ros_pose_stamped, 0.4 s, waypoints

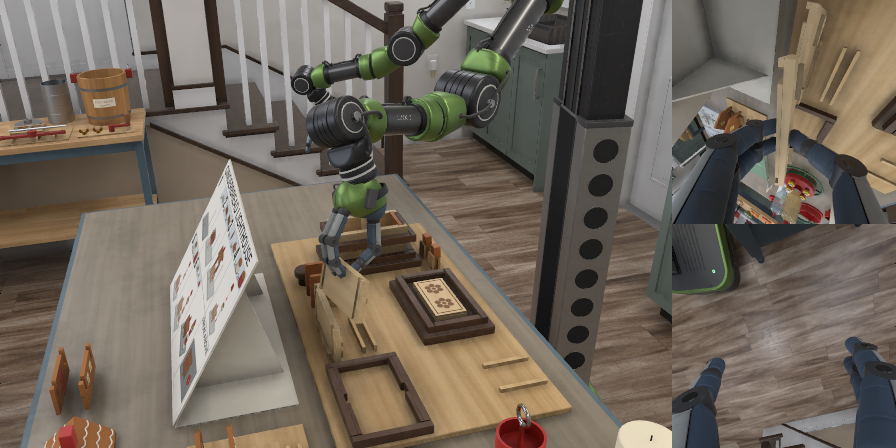R 568 -398 -15, 0 0 -100, 100 0 0, 126, tips 0 -75 146, 12 74 147, -12 74 147. L 549 725 170, 25 43 -86, -88 -27 -40, 5, tips 0 11 144, 12 -11 146, -12 -11 147. Base. Camera 565 1639 699, 0 -90 -44, -100 2 -4
right_pose: {position: {x: 0.5685, y: -0.3983, z: -0.0149}, orientation: {x: -0.707, y: -0.707, z: 0.001, w: 0.000}}
right_gripper: {position: 0.1261}
right_thumb: {thumb_x: 0.0000, thumb_y: -0.0748, thumb_z: 0.1456}
right_index: {index_x: 0.0115, index_y: 0.0736, index_z: 0.1467}
right_middle: {middle_x: -0.0115, middle_y: 0.0736, middle_z: 0.1467}
left_pose: {position: {x: 0.5491, y: 0.7253, z: 0.1700}, orientation: {x: -0.797, y: 0.545, z: 0.018, w: 0.260}}
left_gripper: {position: 0.0054}
left_thumb: {thumb_x: 0.0000, thumb_y: 0.0115, thumb_z: 0.1440}
left_index: {index_x: 0.0115, index_y: -0.0112, index_z: 0.1461}
left_middle: {middle_x: -0.0115, middle_y: -0.0109, middle_z: 0.1466}
base: {forward: 0.0000, left: 0.0000, turn_left: 0.000}

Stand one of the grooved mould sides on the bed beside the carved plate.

right_pose: {position: {x: 0.5689, y: -0.3982, z: -0.0150}, orientation: {x: -0.707, y: -0.707, z: 0.001, w: 0.001}}
left_pose: {position: {x: 0.5482, y: 0.7351, z: 0.1766}, orientation: {x: -0.934, y: 0.215, z: -0.039, w: 0.283}}
left_gripper: {position: 0.0000}
left_thumb: {thumb_x: 0.0000, thumb_y: -0.0155, thumb_z: 0.1280}
left_index: {index_x: 0.0115, index_y: 0.0107, index_z: 0.1346}
left_middle: {middle_x: -0.0115, middle_y: 0.0138, middle_z: 0.1339}
base: {forward: 0.0001, left: -0.0002, turn_left: 0.000}
